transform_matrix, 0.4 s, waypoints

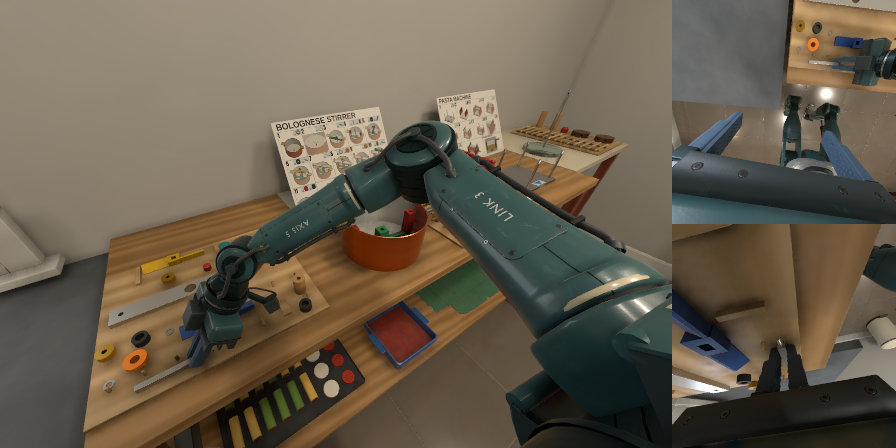R 420 95 24, -9 56 -83, -99 -16 0, 10. L 291 248 310, 0 0 -100, 0 -100 0, 110. Base. Head -24 36. Camera 109 -36 477, 74 -33 -59, -41 -91 0
right matrix: 0.128 -0.988 -0.087 0.420 -0.815 -0.155 0.558 0.095 -0.565 0.000 -0.825 0.024; gripper: 0.010
left matrix: 1.000 0.000 0.000 0.291 0.000 -1.000 0.000 0.248 0.000 0.000 -1.000 0.310; gripper: 0.110
base: 0.000 0.000 0.000
head: -0.419 0.630

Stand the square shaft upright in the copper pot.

right matrix: 0.137 -0.986 -0.092 0.420 -0.814 -0.165 0.557 0.093 -0.564 -0.001 -0.826 0.029; gripper: 0.000
base: 0.000 0.000 0.001
head: -0.421 0.630
